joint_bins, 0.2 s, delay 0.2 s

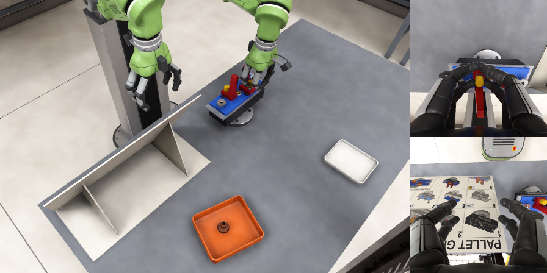R joints 12 -28 93 53 109 161 6, 451 -274 250, 0 0 -100, -2 100 0, 79, tips 19 -48 146, 18 47 146, -18 48 147, -18 -48 147. L joints -20 11 52 38 133 131 -117, 546 29 146, -5 0 -100, 1 -100 0, 0, tips 18 4 145, 18 -6 146, -18 -12 146, -18 15 146. Torso joints 846. Base. Camera 948 -594 828, -43 43 -80, 70 71 1

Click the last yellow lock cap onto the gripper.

128 128 128 128 128 128 128 159 128 128 128 128 128 128 128 128 128 128 128 128 128 128 127 128 129 127 129 0 128 128 128 128 128 128 128 128 128 128 128 128 128 128 128 128
